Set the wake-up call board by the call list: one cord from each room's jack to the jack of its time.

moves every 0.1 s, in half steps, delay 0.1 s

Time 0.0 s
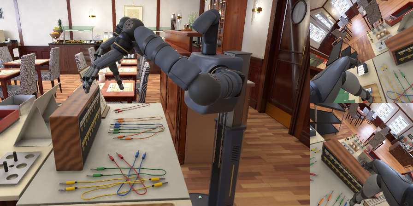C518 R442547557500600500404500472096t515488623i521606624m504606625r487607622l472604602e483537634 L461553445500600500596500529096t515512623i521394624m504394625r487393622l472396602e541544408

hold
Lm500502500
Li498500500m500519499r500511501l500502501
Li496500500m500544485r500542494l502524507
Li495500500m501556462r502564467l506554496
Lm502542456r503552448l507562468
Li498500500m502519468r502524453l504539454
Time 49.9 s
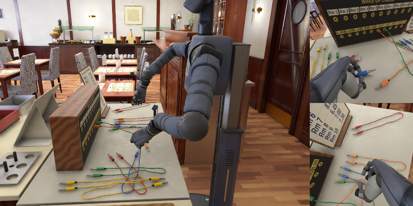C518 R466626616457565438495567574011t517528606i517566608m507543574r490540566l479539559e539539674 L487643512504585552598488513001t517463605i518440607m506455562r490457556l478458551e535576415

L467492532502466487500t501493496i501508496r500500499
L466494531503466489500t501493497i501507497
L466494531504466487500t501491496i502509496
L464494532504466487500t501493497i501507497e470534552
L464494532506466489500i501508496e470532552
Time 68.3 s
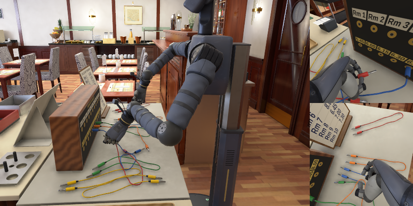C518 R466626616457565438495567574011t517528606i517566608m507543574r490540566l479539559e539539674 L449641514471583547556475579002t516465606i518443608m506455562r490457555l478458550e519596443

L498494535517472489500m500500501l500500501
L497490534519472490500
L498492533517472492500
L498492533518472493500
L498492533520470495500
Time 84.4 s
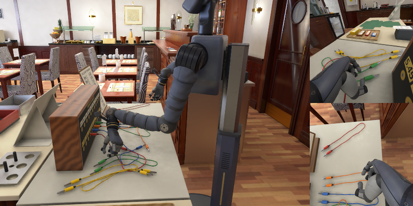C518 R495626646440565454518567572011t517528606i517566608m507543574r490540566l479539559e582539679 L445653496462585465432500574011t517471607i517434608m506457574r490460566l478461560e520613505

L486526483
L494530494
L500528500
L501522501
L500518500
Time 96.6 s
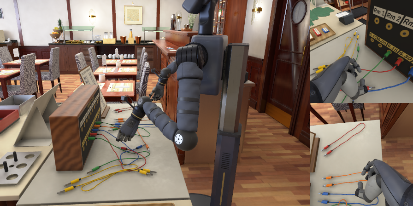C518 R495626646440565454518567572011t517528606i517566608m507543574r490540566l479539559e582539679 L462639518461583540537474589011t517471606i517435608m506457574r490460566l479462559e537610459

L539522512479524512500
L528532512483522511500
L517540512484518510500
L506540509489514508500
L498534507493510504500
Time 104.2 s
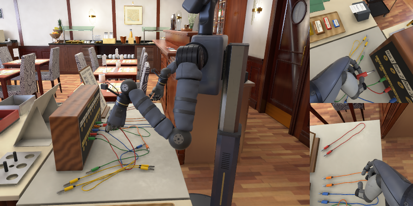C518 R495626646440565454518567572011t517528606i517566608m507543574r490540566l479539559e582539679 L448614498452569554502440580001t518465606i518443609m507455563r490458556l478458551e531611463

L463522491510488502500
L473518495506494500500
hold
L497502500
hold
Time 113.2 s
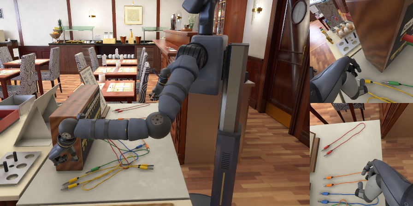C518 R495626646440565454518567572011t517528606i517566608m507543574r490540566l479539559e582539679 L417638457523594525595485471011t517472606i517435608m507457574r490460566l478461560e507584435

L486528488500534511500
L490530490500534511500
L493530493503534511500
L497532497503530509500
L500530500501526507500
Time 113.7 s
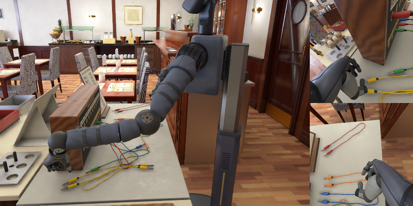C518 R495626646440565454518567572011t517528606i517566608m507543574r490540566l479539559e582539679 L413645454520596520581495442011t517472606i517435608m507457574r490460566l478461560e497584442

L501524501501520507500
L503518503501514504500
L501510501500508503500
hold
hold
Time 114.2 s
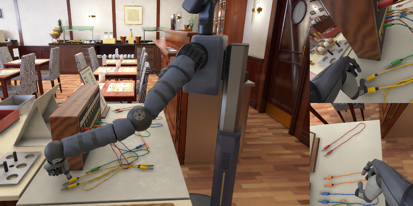C518 R495626646440565454518567572011t517528606i517566608m507543574r490540566l479539559e582539679 L413651454518597518570500429011t517472606i517435608m507457574r490460566l478461560e491583447

hold
L511506511
L519512523500498500500
L522516526
L521520521
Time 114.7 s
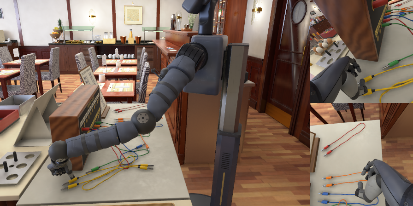C518 R495626646440565454518567572011t517528606i517566608m507543574r490540566l479539559e582539679 L416653457518597518571500429011t517472606i517435608m507457574r490460566l478461560e495586446

L514528514
L503530506
L499528501501500499500
L500522500
L501516499
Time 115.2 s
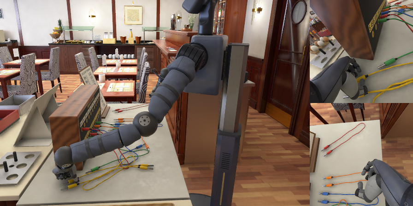C518 R495626646440565454518567572011t517528606i517566608m507543574r490540566l479539559e582539679 L418660460519596519571500429011t518472606i517435608m507457574r490460566l478461560e496589448

L501516499
hold
hold
hold
hold
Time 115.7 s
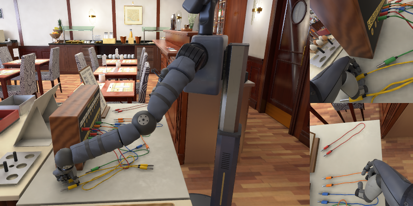C518 R495626647440565454518567572011t517528606i517566608m507543574r490540566l479539559e582539679 L418662460519597518571499429011t518471606i517435608m507457574r490460566l478461560e495589450

hold
Lt499499501i500501501
Lt500496500i501505500
hold
Lt500496500i501505500
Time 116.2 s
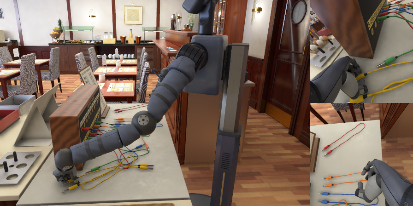C518 R495626646440565454518567572011t517528606i517566608m507543574r490540566l479539559e582539679 L418662460518597518571500429008t518470606i518437608m507457574r490460566l478461560e495589450

Lt499502500i500505500
Li500505500
Li500505500
Li501505500
Lt500496499i500503498m500500499r500500499
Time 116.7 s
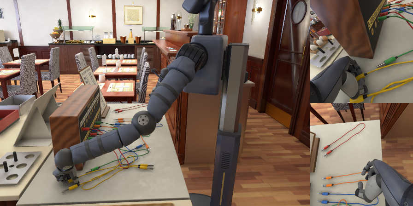C518 R495626646440565454518567572011t517528606i517566608m507543574r490540566l479539559e582539679 L418662460518597518571500429006t517471606i519444608m507457574r490460566l478461560e495589450

Lt501488496i502508495m500500497r500500497l501499498
Lt502482492i503513490
Lt502484492i503515490m500500497r500500497l501499497
Lt502483491i503517489m500500497r500500497l501500497
Lm500500497
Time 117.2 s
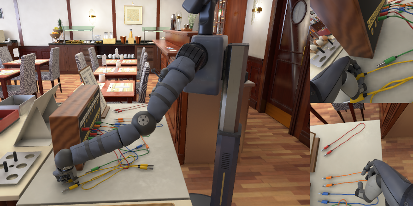C518 R495626646440565454518567572011t517528606i517566608m507543574r490540566l479539559e582539679 L418662460518597518571500429001t518466605i519444607m507457571r490459563l479460557e495589450

Lm500500497r500500497l500500498
Lm500500497r500500497l500500498
L506492500
L516476502m500500497r500499497l500499498
L533462502500498500500t502487493i503516490m500500497l500499498
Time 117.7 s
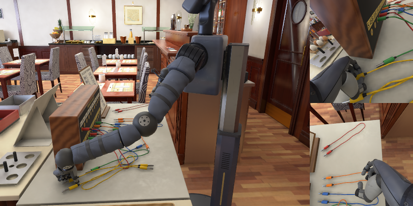C518 R495626646440565454518567572011t517528606i517566608m507543574r490540566l479539559e582539679 L419661460519597518571500429001t518466606i519444608m507457566r490460559l479460554e496589449

L552456502500496500500t501491496i502512494m500500497r500499497l500499498
L569454502500496500500t501493496i502511494m500499498r500499498l500499498
L582452504500494500500t501491495i502513493
L589456503501490499500t501489494i502515491m500498499r500498499l500499499
L593462498503486500500t501487493i502517489
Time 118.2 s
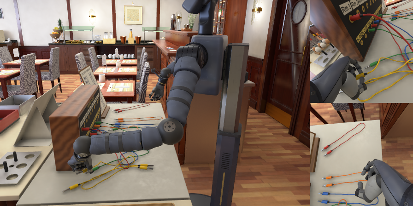C518 R495626646440565454518567572011t517528606i517566608m507543574r490540566l479539559e582539679 L437649461517597518574499433002t518466606i520444609m507456563r490458556l478459551e519590435

L585476490503478500500t502485491i503518487
L571492481501470499500t502484491i503519487
L560502475501466499500
L556506474501466499500i504518487
L554506475500466500500
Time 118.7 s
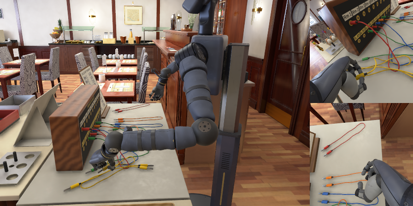C518 R495626646440565454518567572011t517528606i517566608m507543574r490540566l479539559e582539679 L457645457512597523589500454002t518466606i519444608m507455562r490457556l478458550e547587429

L554506475499466499500
L553508477499466499500
L550510479500466500500t502485491i504517488
L541520485500470500500t502488493i503515490
L530534493500474500500t501492496i502511493
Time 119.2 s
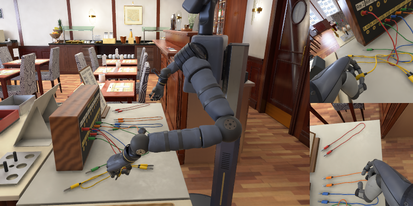C518 R495626646440565454518567572011t517528606i517566608m507543574r490540566l479539559e582539679 L470647451504597525598500482002t518466606i519444608m507455562r490457556l478458550e569587435

L517540503500482500500t501494497i502510495
L508538509500488500500i500510494
L503534506
L501532501
L500526500
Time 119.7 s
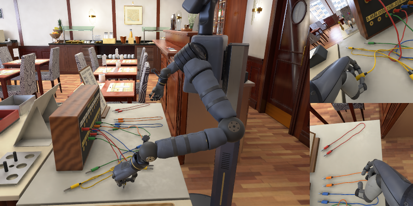C518 R495626646440565454518567572011t517528606i517566608m507543574r490540566l479539559e582539679 L475656451500597526600500498002t518466606i518444609m507455562r490457556l478458550e575591443

L500520500
L500514500
L500508500
hold
hold
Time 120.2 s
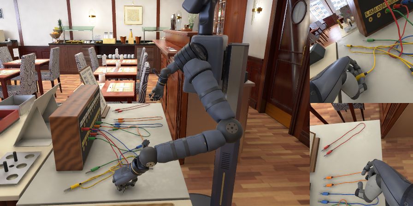C518 R495626646440565454518567572011t517528606i517566608m507543574r490540566l479539559e582539679 L475661451500597526600500498003t519467606i518444609m507455562r490457556l478458550e574592444

Lt500494497i502509494
Lt500497499i501504498
Lt500501500i500499500
Lt500502500i500499500
Lt500503500i499498500
Lt500504500i499497499
Lt499509499i499488498m500501504r500501502l500501501
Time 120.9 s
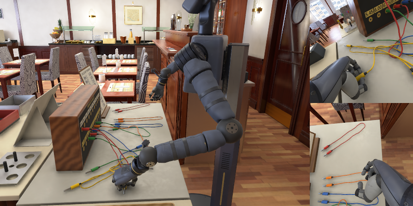C518 R495626646440565454518567572011t517528606i517566608m507543574r490540566l479539559e582539679 L475661451500597526600500498005t519468607i518442609m507455562r490457556l478458550e574593444

Lt498515502i498482499m500502507r500502506l501502505
Lt496516509i497477509m500502507r500502504l501502504
Lt498519516i498476517m500501507r500503504l501501506
Lt500517515i499483515m499500505r500502504
Lt499517510i500485509l500501504
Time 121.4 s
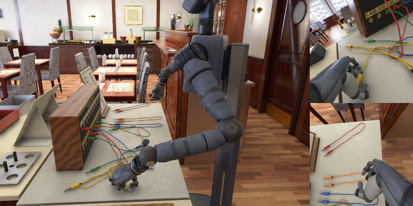C518 R495626646440565454518567572011t517528606i517566608m507543574r490540566l479539559e582539679 L474661451500597526600501498030t516484612i516422613m507457569r490459560l478460555e574592444

Lt498518504i500489502m500500502l500500502
L511530503501500496500t500519500i500499500m500500501r500500502
Lt500520499i500502500
L515532504t499522497r500499501l501500501
L515530504t497524497r500499501
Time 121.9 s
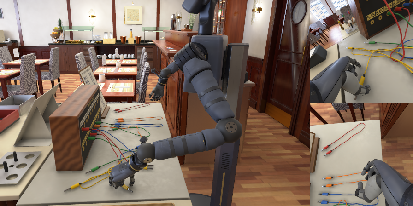C518 R495627647440565454518567572011t517528606i517566608m507543574r490540566l479539559e582539679 L473657451501597525600500498041t518487625i515405626m506457574r490461565l478461559e573592443

L515518504t497526497
L515498504t498525497
L508466503500504500500t498505499
L501436501501510499500t499492501i500503500
L508432509501518496500t499488502i500501500
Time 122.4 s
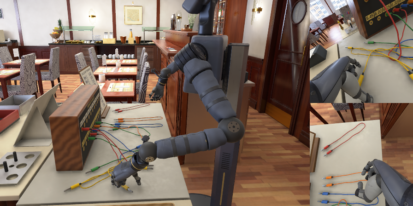C518 R495626646440565454518567572011t517528606i517566608m507543574r490540566l479539559e582539679 L475657451501597526600499497066t516512622i515406626m506457574r490460566l479461560e575590442

L520442517500528494500
L527460522502534493500i500499500
L531480526500534492500
L532492527500534492500
L534494529500534492500e492486486
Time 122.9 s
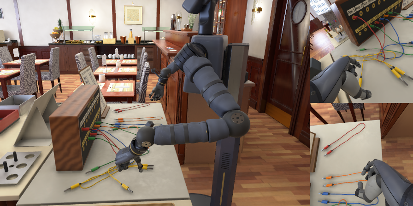C518 R495626646440565454518567572011t517528606i517566608m507543574r490540566l479539559e582539679 L481641456513596524596494471054t515501624i515407626m506457574r490460566l479461560e574580432

L534494529499536493500e494500497
L532494530499536493500e492502497
L532494530497534491500
L534494529497534491500
L534494529497534491500e487492487
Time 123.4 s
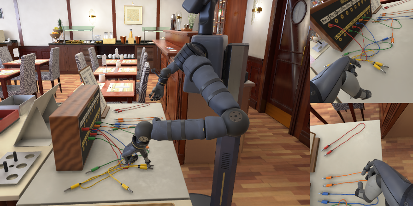C518 R495626646440565454518567572011t517528606i517566608m507543574r490540566l479539559e582539679 L490640464527595515580487441054t515500624i515407626m506457574r490460566l479461560e572578429

L534492529496534493500e490508501
L534496529494534494500e489508500
L534502529496534496500
L529514524497530494500
L525526517497526494500
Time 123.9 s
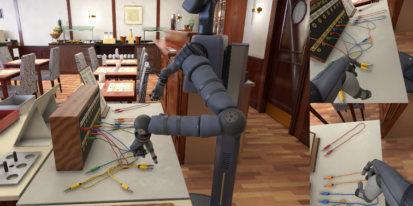C518 R495626646440565454518567572011t517528606i517566608m507543574r490540566l479539559e582539679 L500639471535594500556480419054t515500624i515407626m506457574r490460566l479461560e569577427

L518532513496520496500
L511532509497514497500
L507522504499508499500
hold
hold
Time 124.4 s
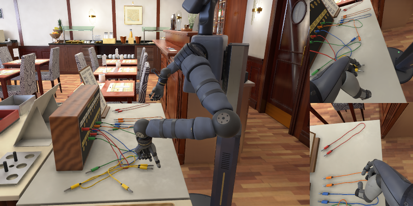C518 R495626646440565454518567572011t517528606i517566608m507543574r490540566l479539559e582539679 L505646474538592491540475412054t515500624i515407626m506457574r490460566l479461560e564578426

L500512500501500501500
L500526500
L500528500
L500526500
L501522501
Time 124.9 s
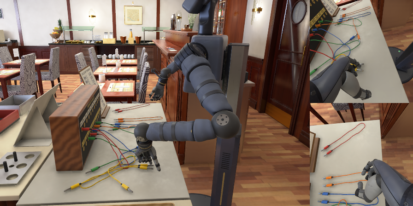C518 R495626646440565454518567572011t517528606i517566608m507543574r490540566l479539559e582539679 L505650474537592492540476412054t515500624i515407626m506457574r490460566l479461560e564579427

L500518500
L500514500
L499512499
L497506491
L496504484
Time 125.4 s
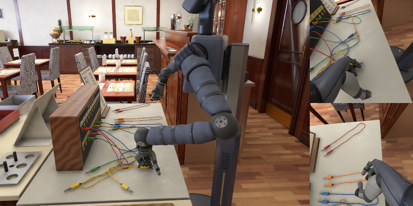C518 R495626646440565454518567572011t517528606i517566608m507543574r490540566l479539559e582539679 L505655474537592492540476411054t515500624i516407626m506457574r490460566l479461560e563581428

L492504477
L488504470i498501500
L485504467i498502500
L483504466
L482504467i498503500
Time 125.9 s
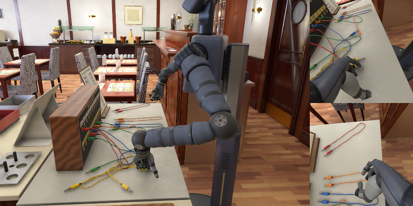C518 R495626646440565454518567572011t517528606i517566608m507543574r490540566l479539559e582539679 L502655469537593493540477411055t515500624i516405625m506457574r490460566l479461560e562580426

L482504473i498503500
L483504477
L488504481
L496502493497500500500i497502500
L504498501
